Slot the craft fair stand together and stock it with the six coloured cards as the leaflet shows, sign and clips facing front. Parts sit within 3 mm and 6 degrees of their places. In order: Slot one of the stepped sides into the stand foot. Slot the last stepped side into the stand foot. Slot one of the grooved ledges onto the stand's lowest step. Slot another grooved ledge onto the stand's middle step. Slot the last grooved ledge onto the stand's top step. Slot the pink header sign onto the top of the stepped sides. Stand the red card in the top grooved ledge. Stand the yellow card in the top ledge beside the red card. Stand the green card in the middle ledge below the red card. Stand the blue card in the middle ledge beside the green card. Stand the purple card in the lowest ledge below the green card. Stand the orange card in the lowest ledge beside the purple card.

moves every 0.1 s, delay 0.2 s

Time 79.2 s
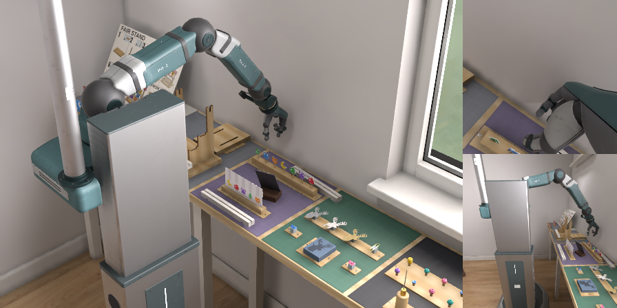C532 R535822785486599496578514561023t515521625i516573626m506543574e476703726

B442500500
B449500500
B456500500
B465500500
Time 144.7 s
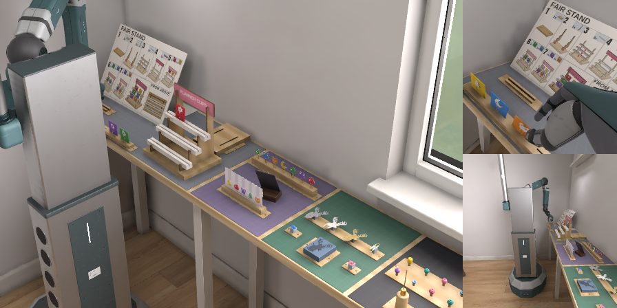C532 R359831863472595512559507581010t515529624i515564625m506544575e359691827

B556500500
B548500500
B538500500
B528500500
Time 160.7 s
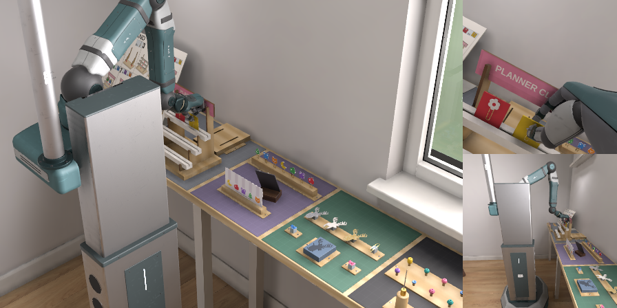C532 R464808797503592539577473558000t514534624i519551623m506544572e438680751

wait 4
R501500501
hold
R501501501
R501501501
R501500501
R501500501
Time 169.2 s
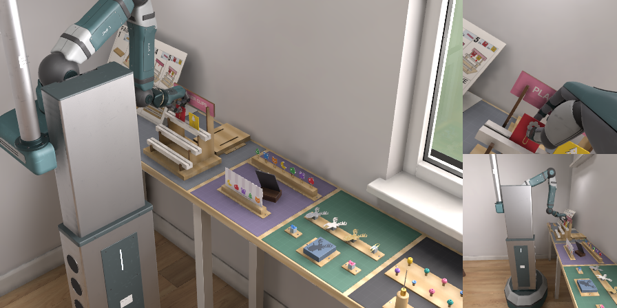C532 R451808812517588543574459554004t515533624i516560625m506544575e424685772

hold
hold
hold
Rt500504500i500496500
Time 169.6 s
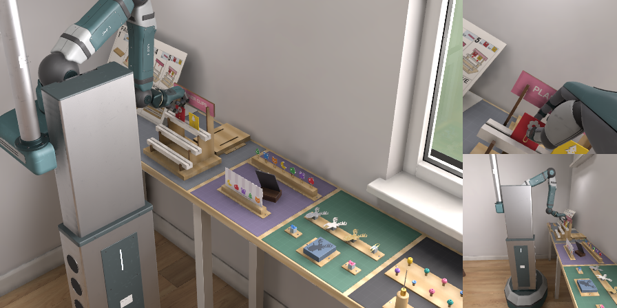C532 R450808811517588544574459554004t515533624i516560625m506544575e424685772

hold
Rt500504500i501495500
Rt500504500i501495500
Ri501495500
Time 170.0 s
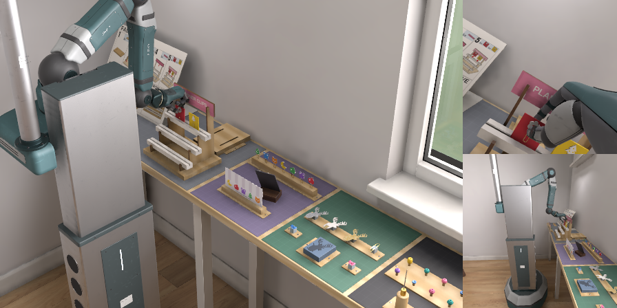C532 R450808811517588543574459554000t515535624i516558626m506544575e424685772

Rt500499500i500497500
Rt500500499i500499499m500500499
Rm500500498
Rt500501500
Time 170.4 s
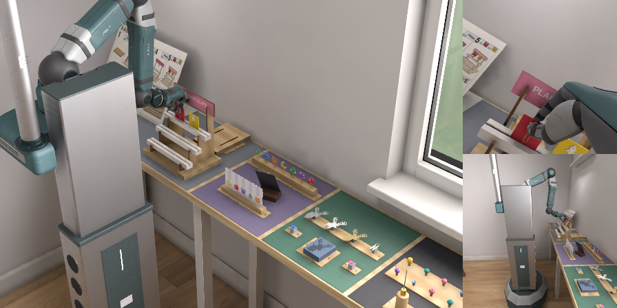C532 R450808811517588544574459554000t515536624i516554626m506544575e424685772

hold
Rm500500499
hold
R500501500
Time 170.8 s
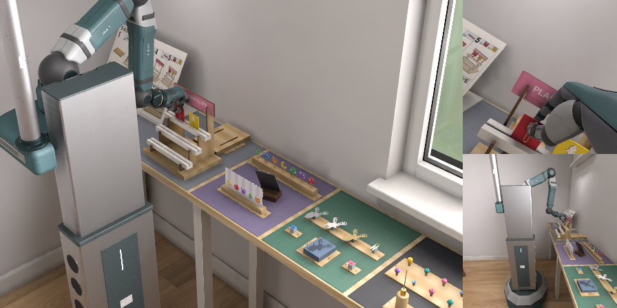C532 R450808811517588543574459554000t515537624i516554625m506544573e424685772

hold
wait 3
R501500501
hold
R501500501
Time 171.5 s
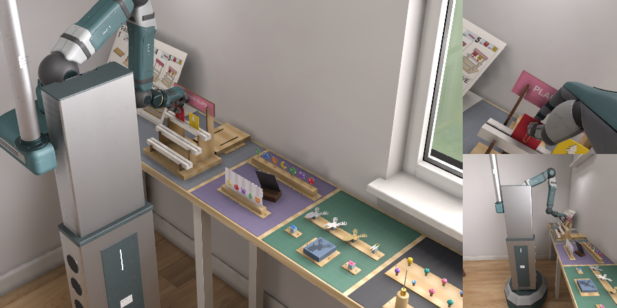C532 R450808811517588543574459554000t515537624i516555625m506544572e424686772

hold
hold
hold
R501500501
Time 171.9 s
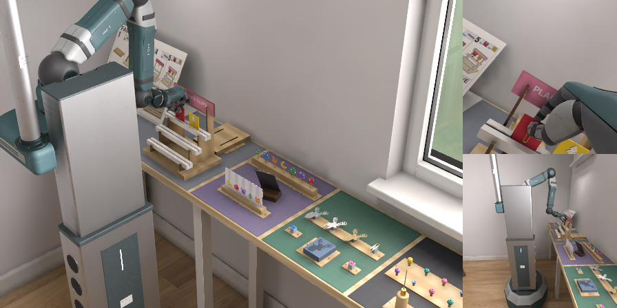C532 R450808811517588543574459554000t515537624i516555625m506544572e424686772

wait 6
Rt501499500i500501500
hold
hold
Ri500501500
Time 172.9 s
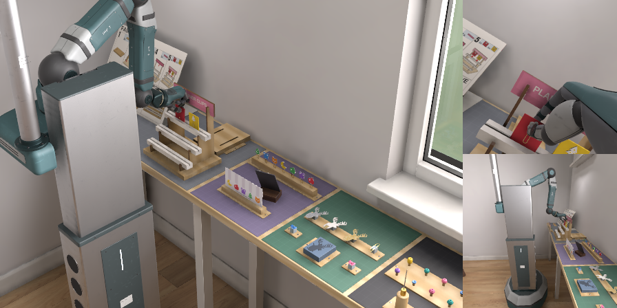C532 R450808812517588543574459554000t516536624i516555625m506544572e424686772

Rt500499500
hold
Rt499499500
Ri500501500
Rt499499500
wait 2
R500500499t500499500i500501500
R499500499
R499500499t500499500
Rt500499500
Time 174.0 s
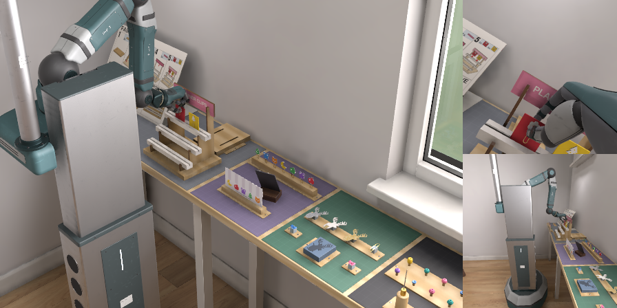C532 R450808812517588543574459554002t515534625i516557625m506544572e424686772

Rt500499500
Rt500499500i500501500
Rt499501500i500498499
Rt499501500
hold
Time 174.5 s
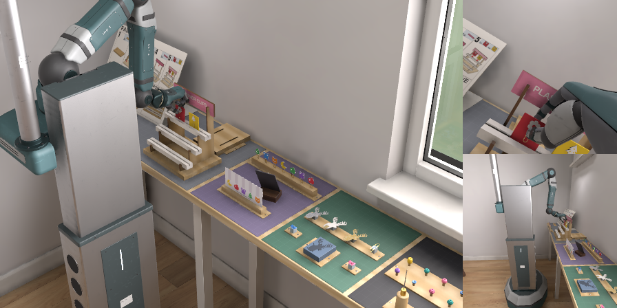C532 R450808811517588543574459554004t515532625i517557625m506544572e424686772

Rt500501500i500498499
hold
hold
Rt500501500i500498499
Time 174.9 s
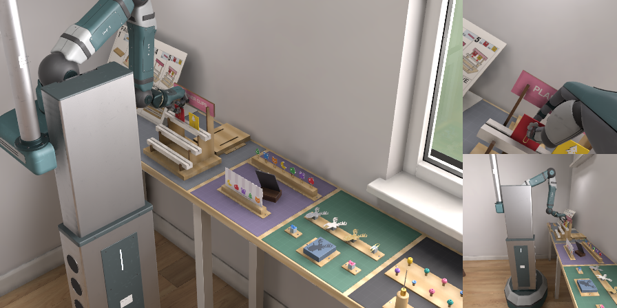C532 R450808811517588543574459554001t514534625i517555624m506544572e424686772

hold
hold
Rt500501500i500498499
hold
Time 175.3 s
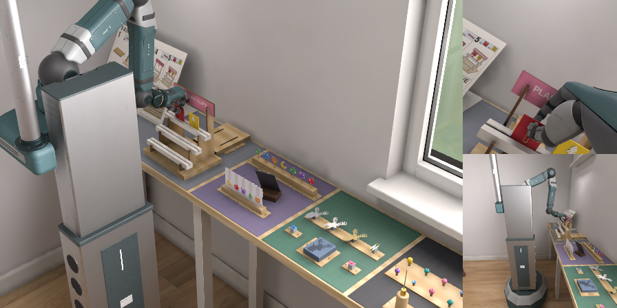C532 R450808811517588543574459554000t514534625i517553623m506544572e424686772

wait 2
R501501501
hold
R501500501
hold
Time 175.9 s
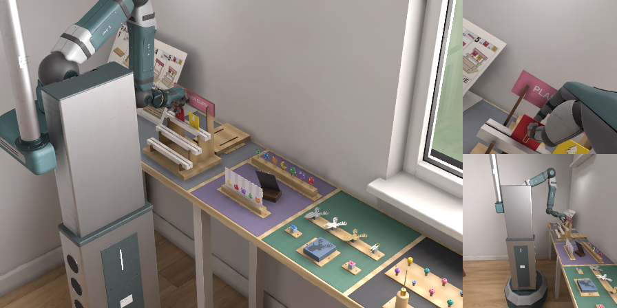C532 R450808812517588543574459554000t514534625i517553623m506544572e424686772

hold
hold
R501501500
R501501501
hold
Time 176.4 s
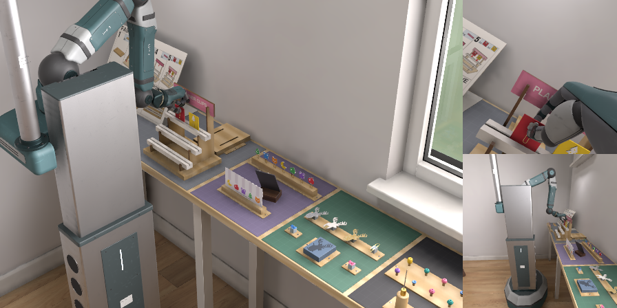C532 R451808812517588543574459554000t514534625i517553623m506544572e424686772

hold
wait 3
R501500500
hold
hold
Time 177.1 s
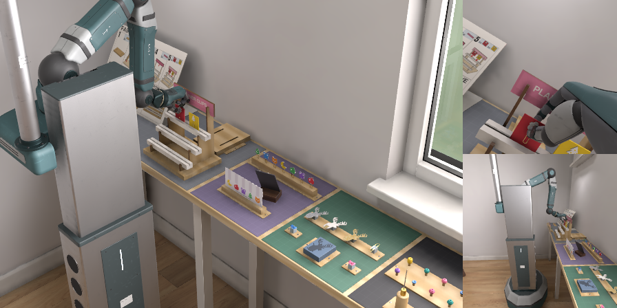C532 R451808812517588543574459554000t514534625i517553623m506544572e424686772

hold
Rt501499500i500501500
hold
hold
Ri500501500
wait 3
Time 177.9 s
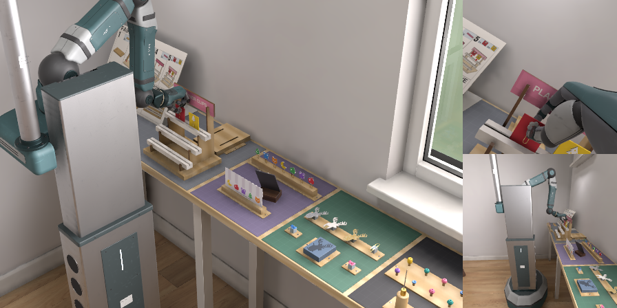C532 R451808812517588543574459554001t515533625i517554623m506544572e424686772

Rt500499500
Ri500501500
hold
Rt499499500
hold
Ri500501500
R499497500i500502501
R499493500t500499500
R500491500
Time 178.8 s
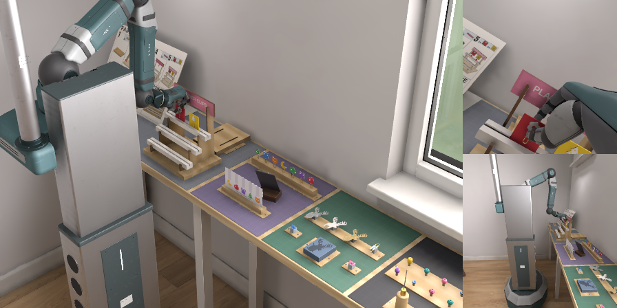C532 R451808812517588543574459554003t514532625i517555623m506544572e424686772

R500490499i500501500
R498487498
R496485496
R496489497i500502501
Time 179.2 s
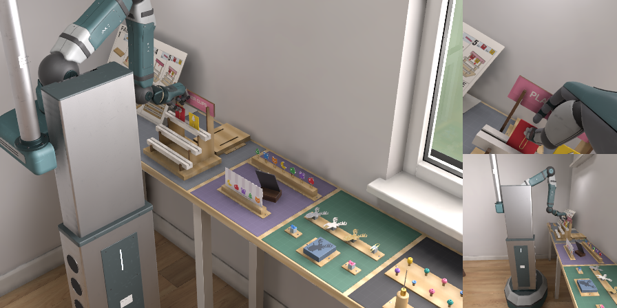C532 R451804812517588543574459554005t514531625i517557623m506544572e422681770

hold
hold
hold
Ri500501500
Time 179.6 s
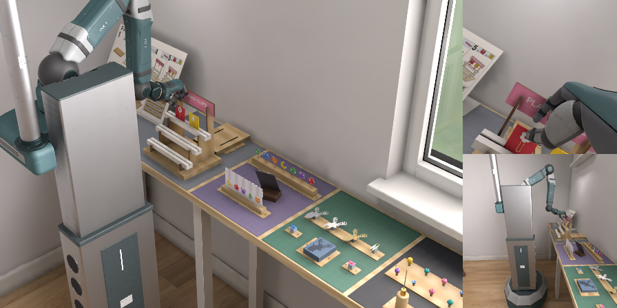C532 R450801811517588544574459554006t514531625i517559624m506544572e421678769

R498500499t501498500i498505501m500500502
R491505494499500501500
R481512487498499503500
R472519481497498504500
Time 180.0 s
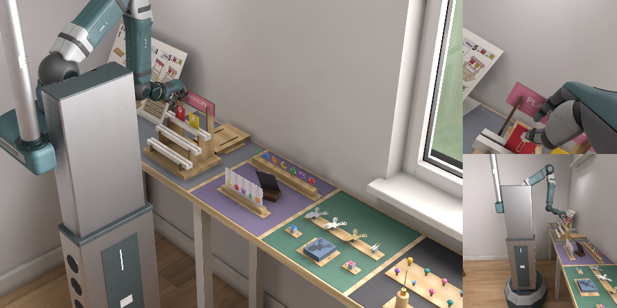C532 R448802810516589543574460554009t515530625i516563625m506544574e421679769

R466525478497498505500
R466532478496498505500
R468537480496498506500
R473537483496498505500
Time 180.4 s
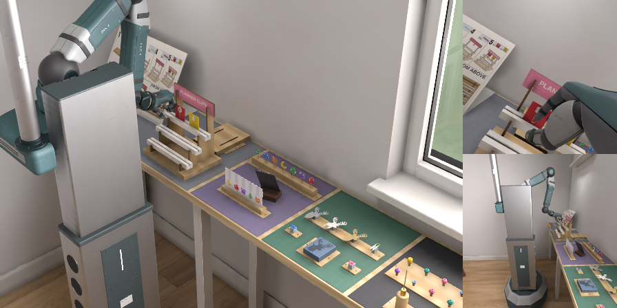C532 R437810802511591540574466557010t515529625i515564625m506544574e421684773

R477534485496498504500
R482528489497499503500
R486521492498499503500
R491512495
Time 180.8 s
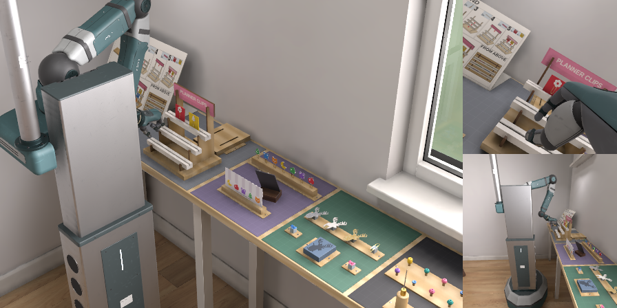C532 R427824795504594535575474561010t515529625i515564625m506544574e423698780

hold
hold
hold
B504500500
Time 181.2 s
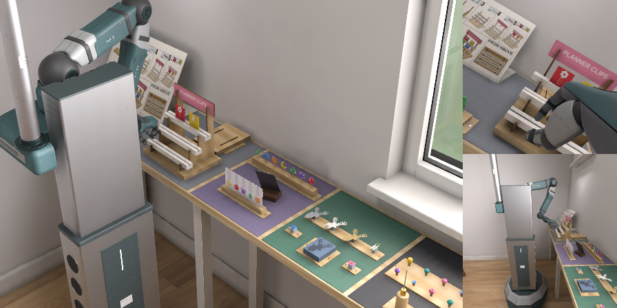C532 R424829793502594534575476562010t515529625i515564625m506544574e423705782

B515500500
B530500500
B545500500
B555500500
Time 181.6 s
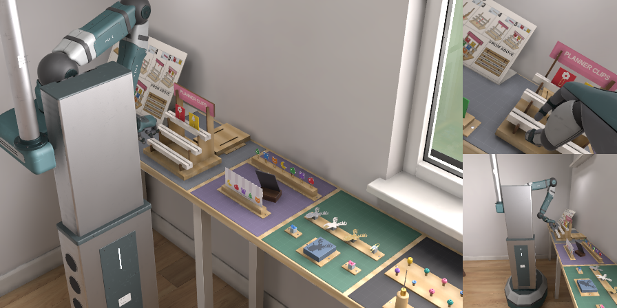C532 R420828797502594534575476562010t515529625i515564625m506544574e419705786

B559500500
B558500500
B552500500
B541500500
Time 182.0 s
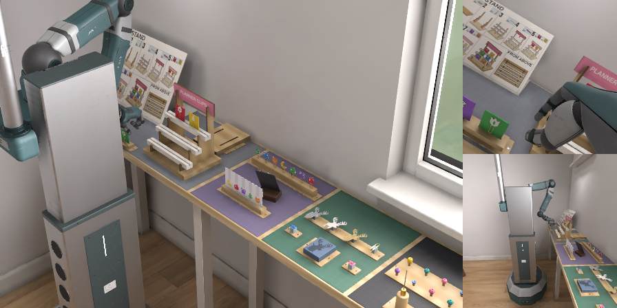C532 R404828815502594534575476562010t515529625i515564625m506544574e403705803

B526500500
hold
hold
hold
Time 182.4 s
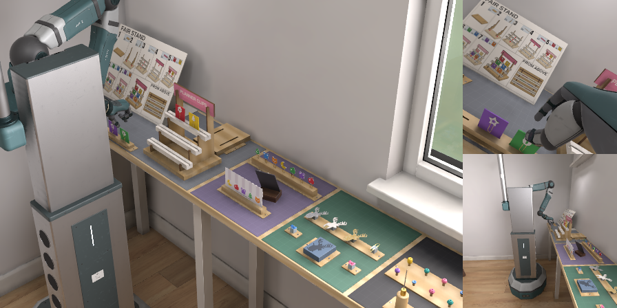C532 R395829824502594534575476562010t515529625i515564625m506544574e395705812

hold
hold
hold
hold
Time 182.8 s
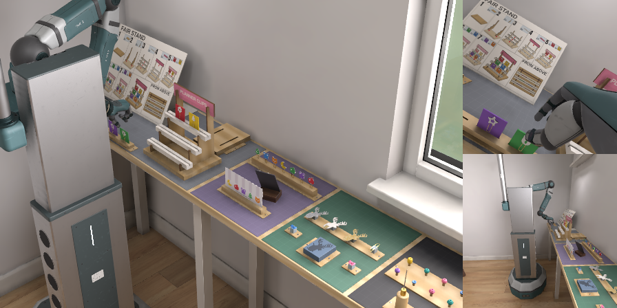C532 R396828823502594534575476562010t515529625i515564625m506544574e395705812

R502509499499500499500
R503517498498500499500
R503519498
R501515499
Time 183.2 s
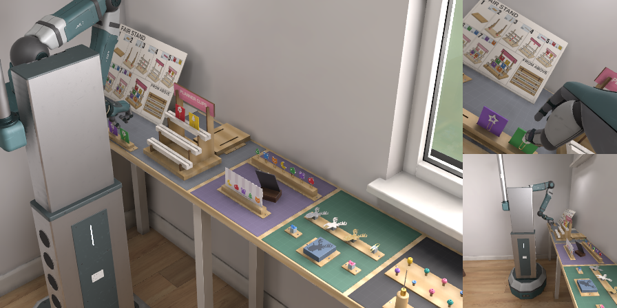C532 R396831823502594533574476562010t515529625i515564625m506544574e396706812

R500512499
R500510500
R500506500
hold
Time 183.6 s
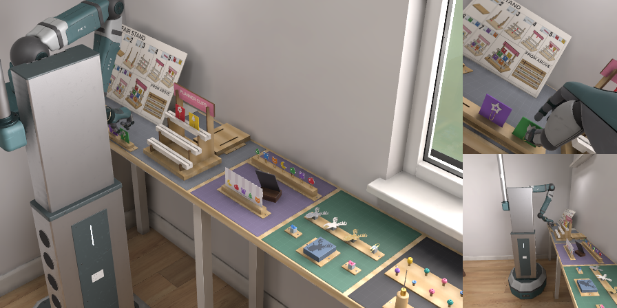C532 R397837822503595533575476562010t515529625i515564625m506544574e397713813

R500500500
hold
Rt500507500i500495500
hold
Rt500507500i500495500
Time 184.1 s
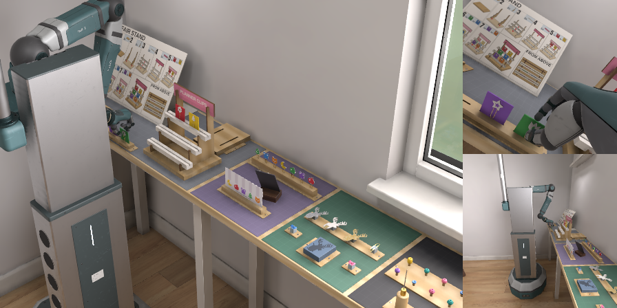C532 R397838822503595532575477562009t515530625i515563625m506544574e397714813

Rt500506500i501495500
Rt500506500i501495500
Rt500506500i501495500
Ri500494500
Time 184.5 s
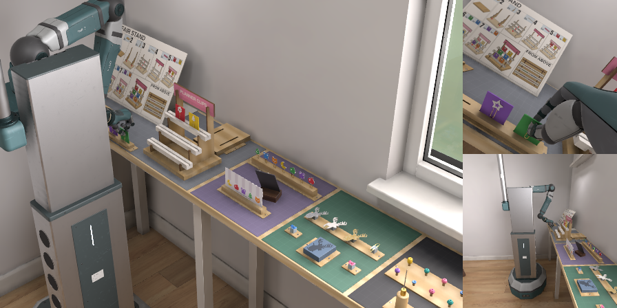C532 R397838822503595532575477562000t515538625i516557626m506544574e397714813

Rt500503499i500498499m500500499
hold
Rm500500498
R500499500
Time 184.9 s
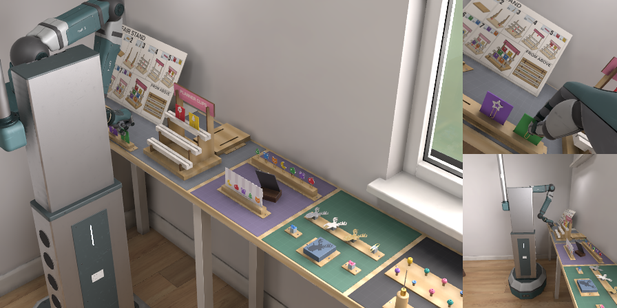C532 R397838822503595532575477562000t515540625i516556626m506544574e397714813

R500495500
R500490500
R501484501
R502479503
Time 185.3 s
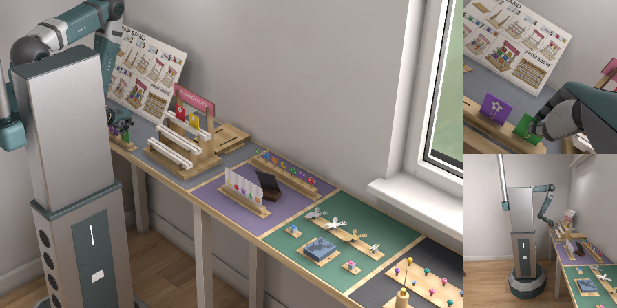C532 R397837822503595532575477562000t515540625i516556626m506544572e397713813

R508471510500500501500
R513466516499501502500
R517464520499502503500
R517465520
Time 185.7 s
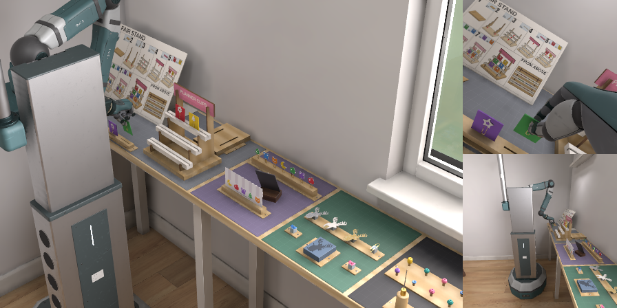C532 R399827825502595532575477562000t515540625i516556626m506544572e396703811

R514470517499501502500
R511477513
R506488507
hold
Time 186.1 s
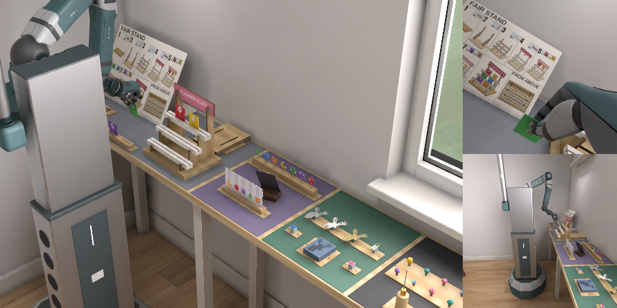C532 R405814833500595531577481561000t515540625i516556626m506544572e391684804

R500500500
R500500500
B499500500
B492500500
B479500500
